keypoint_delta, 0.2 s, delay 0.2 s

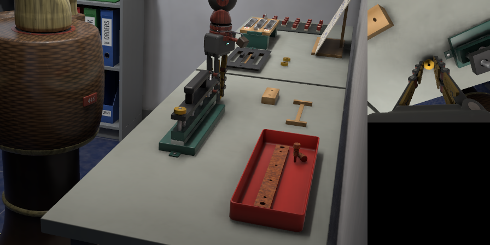R 124 541 1652, 1 100 0, -62 1 -79, 27. Base. Camera 574, 2 36 93, 100 -5 0

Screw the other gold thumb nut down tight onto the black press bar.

R498422497493501492504500506 B500500500
